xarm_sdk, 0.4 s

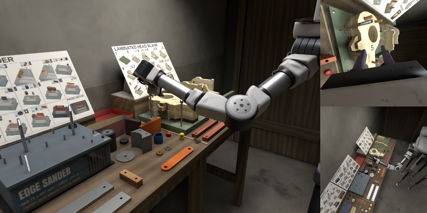R 767 189 988, 33 -77 -54, 20 -51 84, 42. Base. Camera 110 920 1248, 64 -69 -33, -74 -67 -2
arm.set_servo_cartesian([767.5, 188.5, 987.5, 122.8, -0.9, 22.6])
arm.set_gripper_position(325)
base.move(0.0, 0.0, 0.0)

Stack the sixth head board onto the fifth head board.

arm.set_servo_cartesian([774.5, 99.5, 997.3, 136.5, -9.8, 20.9])
arm.set_gripper_position(214)
